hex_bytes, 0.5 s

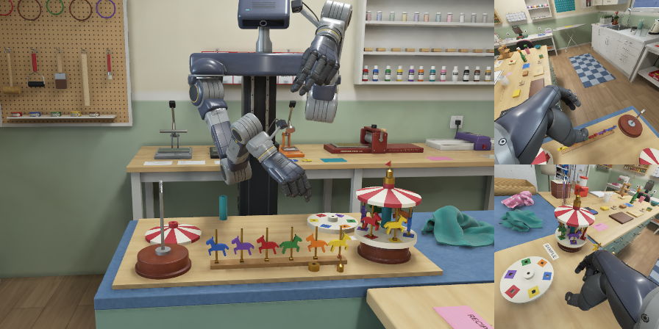R 146 340 1184, 31 91 28, 63 2 -77, 27, tips 15 18 125, 15 76 125, 6 43 74, -10 40 66, -21 39 60. L 117 36 1025, -50 87 -5, -10 0 99, 47, tips 15 -16 125, 24 -78 125, 7 -78 125, -10 -41 66, -21 -39 60. Base. Camera 470, 0 21 98, 100 -1 0

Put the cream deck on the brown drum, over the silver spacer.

C1987EBA9862806640B6C8008008008008008008008008008008008008008008007FC8017FE800800800822800800800800800800800800800800800800800800800800800800
